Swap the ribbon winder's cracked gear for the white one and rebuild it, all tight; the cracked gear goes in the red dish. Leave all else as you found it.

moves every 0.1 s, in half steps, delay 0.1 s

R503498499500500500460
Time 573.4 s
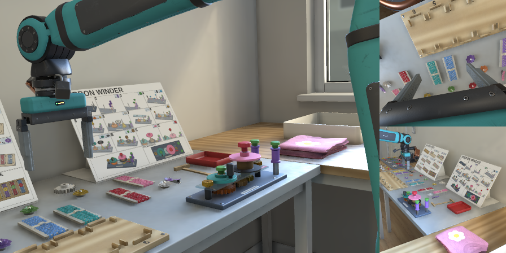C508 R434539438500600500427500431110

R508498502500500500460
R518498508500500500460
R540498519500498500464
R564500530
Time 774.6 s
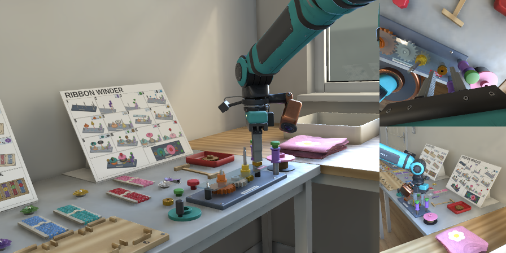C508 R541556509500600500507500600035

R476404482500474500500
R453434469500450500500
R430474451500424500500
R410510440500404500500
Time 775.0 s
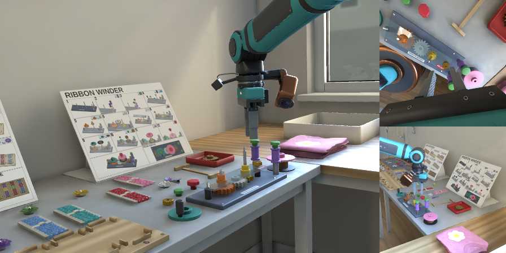C508 R534544505500600500480500598035

R401532434500394500500
R399540433500390500500
R400542431500390500500
R400544431499390502500
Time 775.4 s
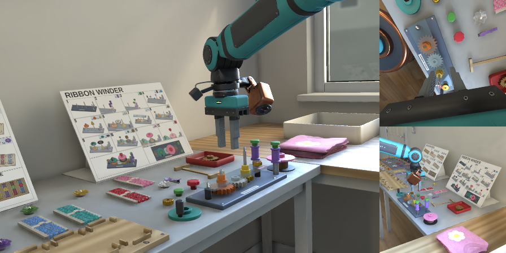C508 R517550493501600500424501565035

R398544432499390502500
R398544432499390502500
R398544432499390502500
R401544434499394502500
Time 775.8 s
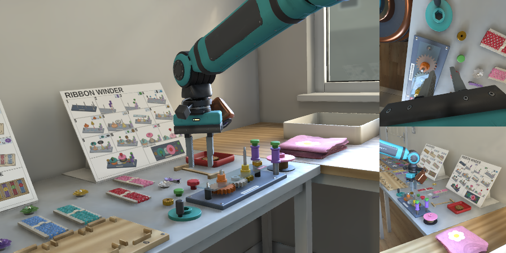C508 R501557483501600500401501511035

R406544437499398502500
R424540449499416502500
R447534462499442502500
R471522480499468502500
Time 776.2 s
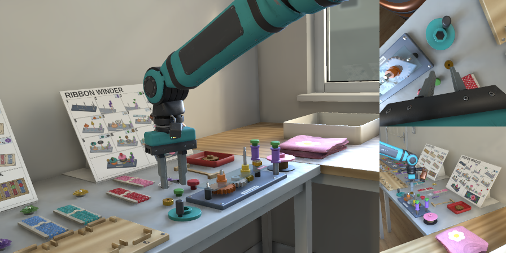C508 R485565473501600500412501453035

R488510490
R497502497
hold
hold
hold
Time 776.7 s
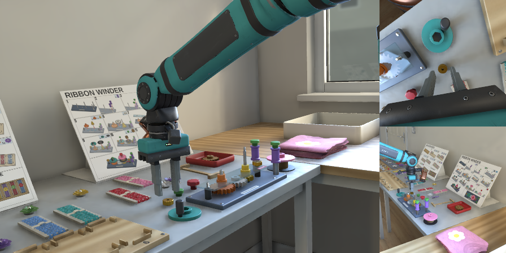C508 R482567471500600500416500445035

hold
R502500501
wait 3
R501508498
R501522498
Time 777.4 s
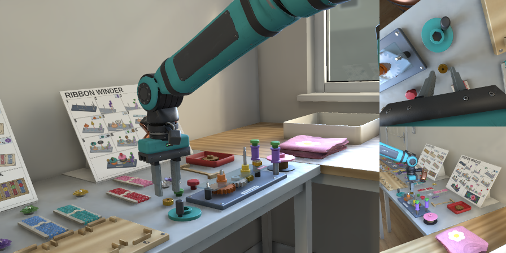C508 R482568471500600500416500445035

R501532498
R503530499
R503520499
hold
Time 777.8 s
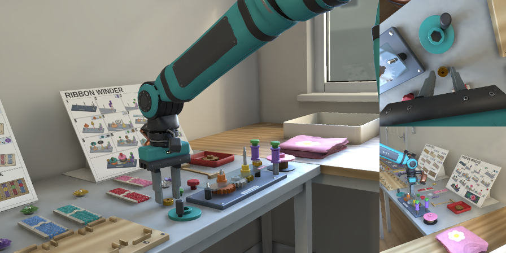C508 R483573471500600500416500445035

R501500498
hold
R501498498500498500465
hold
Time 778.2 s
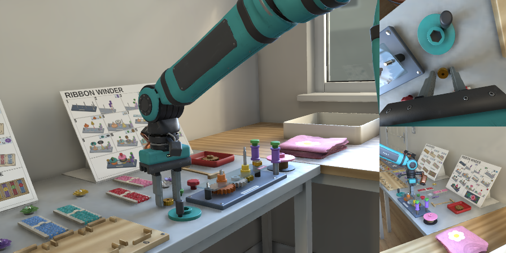C508 R483574471500600500416500445032

hold
hold
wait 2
R501484498
R504468499500494500500
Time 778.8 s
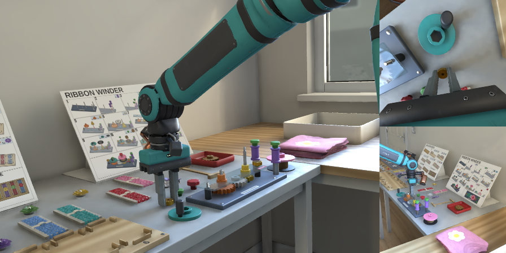C508 R483573471500600500417500445022

R516446497500468500500
R530434497500440500500
R544442495500412500500
R552458495499398502500
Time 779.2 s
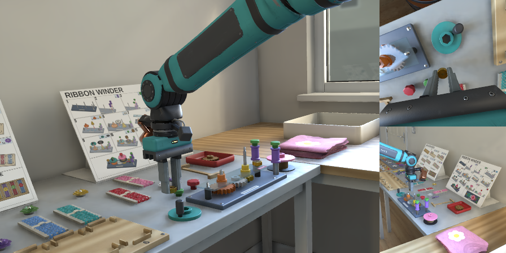C508 R487564471500600500437500422022

R554474496500392500500
R554480496500390500500
R554482494500390500500
R554484494500390500500
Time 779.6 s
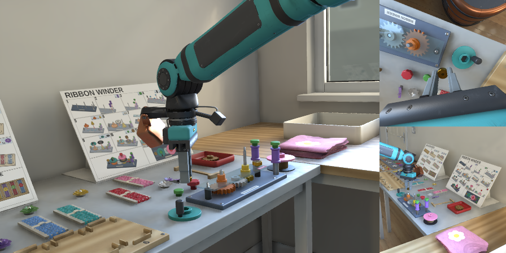C508 R496560470500600500500500400022

R554486494500390500500
R550492495500396500500
R537502495500422500500
R521512498501454498500
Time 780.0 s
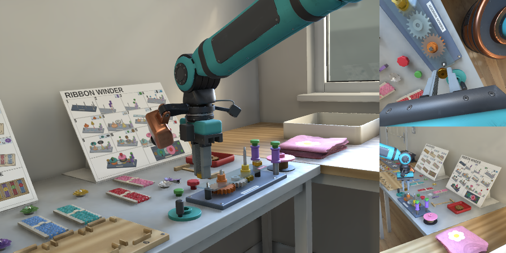C508 R505559469499600500559500419022

R509510499501480498500
hold
hold
hold
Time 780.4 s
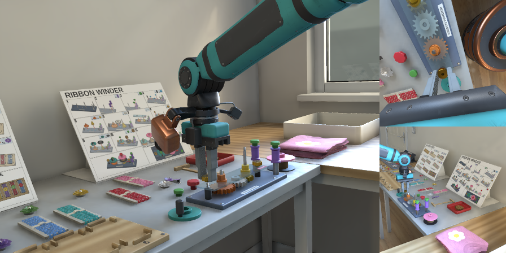C508 R506560469500600500565500424022

R501500498
hold
R501504498
R501508498
R501510498
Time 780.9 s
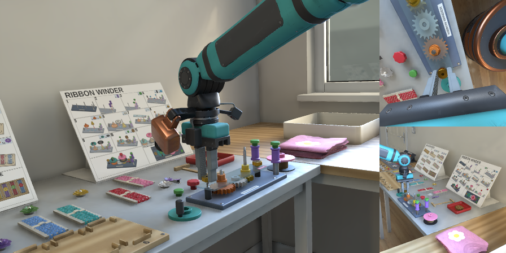C508 R506561469500600500565500424022

R501508498
hold
R501500498
hold
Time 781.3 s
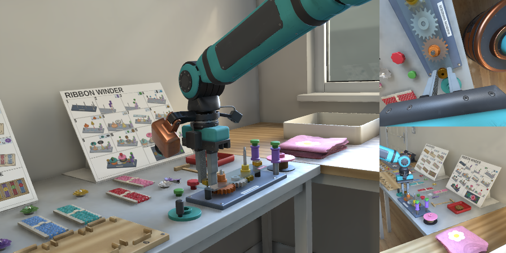C508 R506562469500600500565500424022

hold
R501500498500546500500
R501500498499592502500
R501500498499626502500
R501500498500634500500
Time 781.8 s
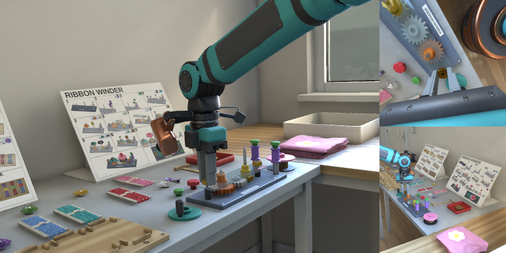C508 R506562469500600500528500404022

R501500498500634500500
R501500498500634500500
R501500498500636500500
R501500498500636500500
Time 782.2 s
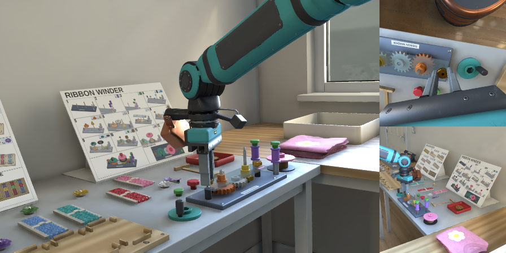C508 R506562469500600500457500410022

R501500498500636500500
R501500498500634500500
R501500498500634500500
R501500498500636500500
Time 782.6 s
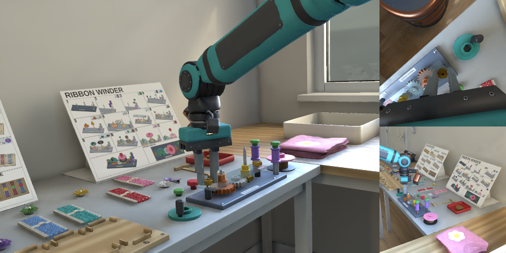C508 R506562469500600500404500471022

R503500499500636500500
R503500499500636500500
R503500499500634500500
R503500499500636500500
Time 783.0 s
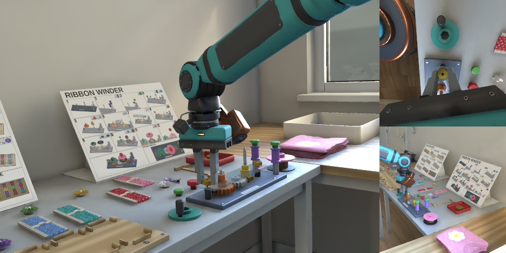C508 R506563469500600500420500560022

R503500499500636500500
R503500499500636500500
R503500499500634500500
R503500499500634500500
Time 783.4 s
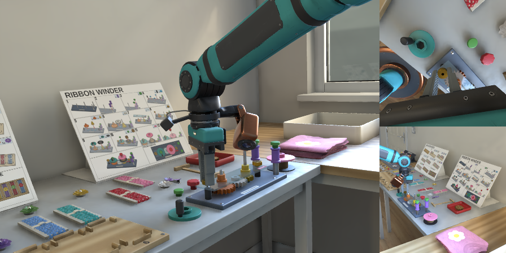C508 R506563469500600500490500599022

R503500499500630500500
R503500499500600500500
R503500499500566500500
R503500499500532500500
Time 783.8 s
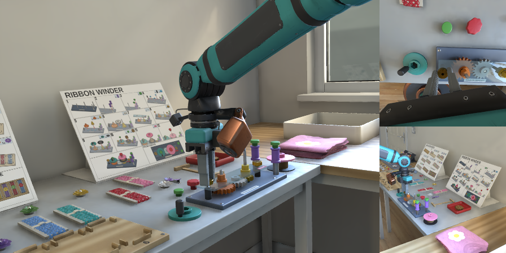C508 R506563469500600500552500586022

R503500499500514500513
hold
hold
hold
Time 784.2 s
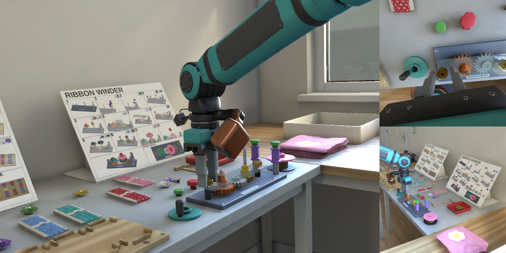C508 R506563469500600500557500582035

R501498498500492500500
R501498498500454500500
R501498498500412500500
R501498498500380500500
R500496500500370500500
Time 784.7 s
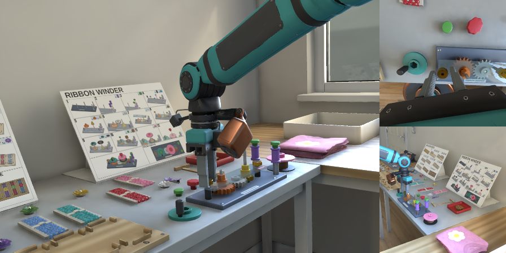C508 R506563469500600500527500596035

R500496500500368500500
R501498498502368501500
R501498498502368501500
R501498498502370501500
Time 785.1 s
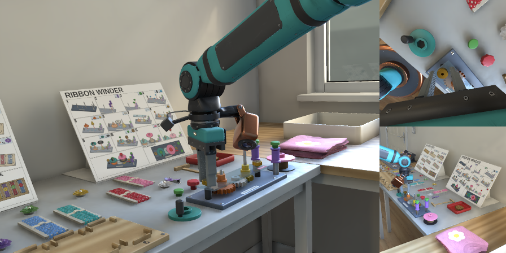C508 R506563469500600500448500586035

R501496498500370500500
R501498498500368500500
R501498498500368500500
R503498499502368501500
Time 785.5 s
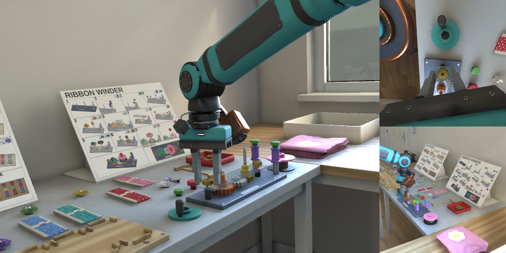C508 R506563469500600499402500521035

R503498499502370501500
R501498498502368501500
R501498498500368500500
R501498498500368500500
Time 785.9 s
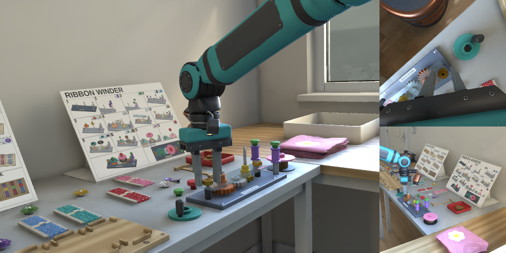C508 R506563469500600500418500443035

R501496498500370500500
R501496498500370500500
R501496498500368500500
R502498501500368500500
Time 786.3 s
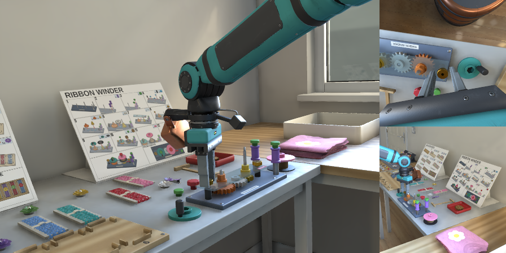C508 R506563469500600500484500401035

R502498501499368502500
R501498498500370500500
R501498498500370500500
R501498498500368500500
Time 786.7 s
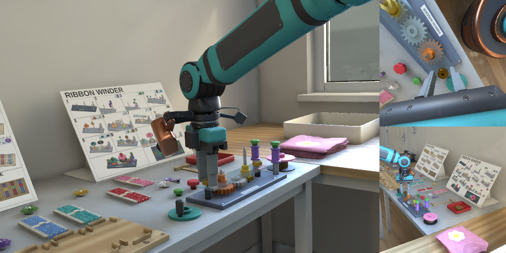C508 R506563469500600501561501421035

R501498498498368499500
R501498498498368499500
R501498498500386500500
R500498500500414500500
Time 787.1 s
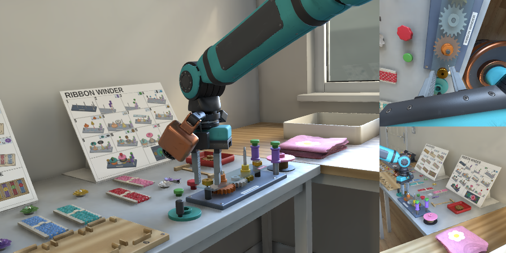C508 R506563469500600500600500490035

R503498499500448500500
R500498500500476500465
R501498498
hold
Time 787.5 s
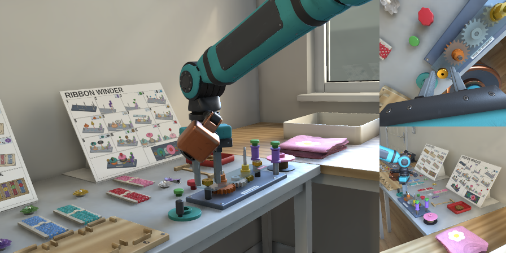C508 R506563469500600500598500522023

hold
hold
hold
R503498499500546500500
R503498499500590500500
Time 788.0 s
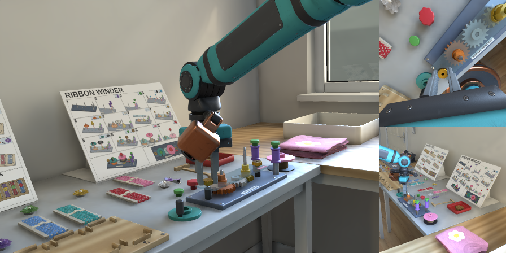C508 R506563469500600500599500515022

R503498499500624500500
R501498498500630500500
R501498498500632500500
R501498498500632500500
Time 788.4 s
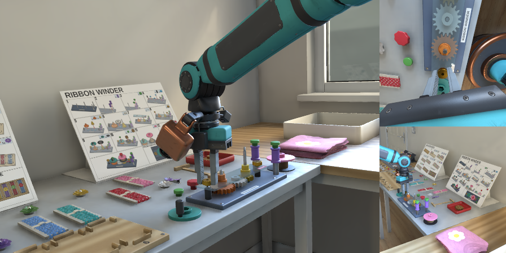C508 R506563469500600500581500442022

R501498498500632500500
R503498499500632500500
R503498499500632500500
R503498499500632500500
